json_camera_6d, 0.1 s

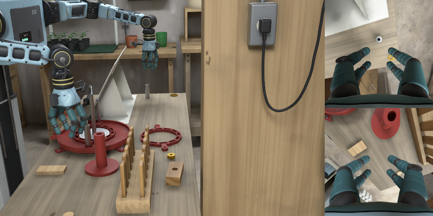R -279 65 1128, 3 94 33, 85 15 -50, 38, tips 19 -27 131, 19 27 131, -19 27 131, -19 -27 131. L -60 -210 1895, 2 94 33, 29 -32 90, 38, tips 19 27 131, 19 -27 131, -19 -27 131, -19 27 131. Base. Camera 596, -3 -94 -33
{"right": {"position": [-0.279, 0.065, 1.128], "rotation": [0.520, -0.297, 0.801, 0.854, 0.145, -0.500], "gripper": 0.038, "thumb": [0.019, -0.027, 0.131], "index": [0.019, 0.027, 0.131], "middle": [-0.019, 0.027, 0.131], "ring": [-0.019, -0.027, 0.131]}, "left": {"position": [-0.060, -0.210, 1.895], "rotation": [-0.958, -0.073, 0.278, 0.286, -0.325, 0.902], "gripper": 0.038, "thumb": [0.019, 0.027, 0.131], "index": [0.019, -0.027, 0.131], "middle": [-0.019, -0.027, 0.131], "ring": [-0.019, 0.027, 0.131]}, "base": [0.000, 0.000, 0.000]}

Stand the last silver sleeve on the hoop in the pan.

{"right": {"position": [-0.279, 0.065, 1.128], "rotation": [0.520, -0.296, 0.801, 0.854, 0.145, -0.500], "gripper": 0.039, "thumb": [0.019, -0.027, 0.131], "index": [0.019, 0.028, 0.131], "middle": [-0.019, 0.028, 0.131], "ring": [-0.019, -0.027, 0.131]}, "left": {"position": [-0.059, -0.179, 1.906], "rotation": [-0.958, -0.072, 0.278, 0.286, -0.325, 0.902], "gripper": 0.038, "thumb": [0.019, 0.027, 0.131], "index": [0.019, -0.027, 0.131], "middle": [-0.019, -0.027, 0.131], "ring": [-0.019, 0.027, 0.131]}, "base": [0.000, 0.000, 0.000]}
